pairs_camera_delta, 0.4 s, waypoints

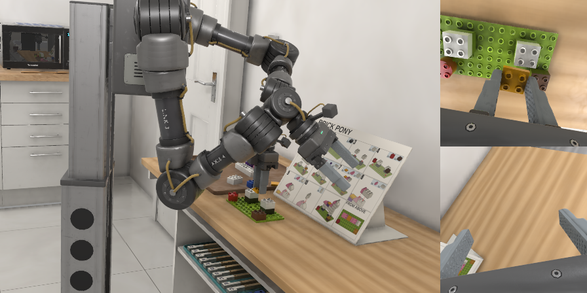R 284 59 1171, 71 70 0, -37 37 -85, 110. L 118 122 1566, -8 97 24, 37 25 -89, 31. Base. Camera 566, 7 -97 -24

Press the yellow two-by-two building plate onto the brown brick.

R: position x=+0 y=+0 z=+0 rotation rx=+0.1 ry=+0.0 rz=+0.0 | L: position x=-1 y=+23 z=-48 rotation rx=+0.3 ry=-4.2 rz=-1.1 grip=-30 | base forward=+0 left=+0 turn_left=+0.0
